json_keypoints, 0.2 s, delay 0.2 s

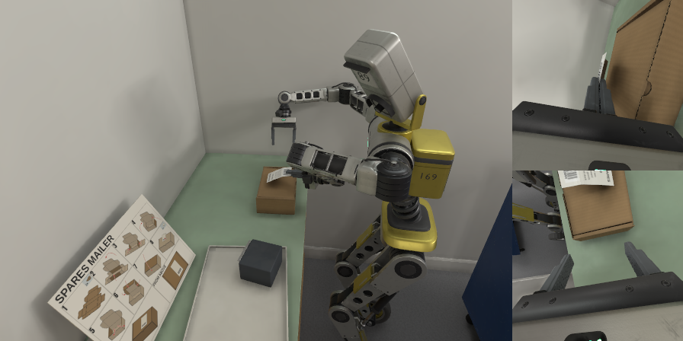R 477 -324 964, -7 43 -90, 99 17 0, 85. L 407 -140 917, 97 -18 -14, -15 -1 -99, 0. Base. Camera 155 1002 1641, 28 -81 -52, -95 -30 -5
{"right": {"points": [485.9, -375.4, 1071.8, 425.3, -333.1, 963.5, 529.2, -315.2, 963.8]}, "left": {"points": [289.8, -118.1, 933.6, 405.1, -140.1, 906.7, 408.0, -139.8, 926.7]}, "base": [0.0, 0.0, 0.000]}

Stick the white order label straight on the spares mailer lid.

{"right": {"points": [489.1, -324.6, 1066.7, 448.3, -279.0, 958.5, 512.8, -267.9, 958.6]}, "left": {"points": [290.2, -117.6, 920.7, 405.0, -139.6, 891.5, 408.4, -139.2, 911.8]}}
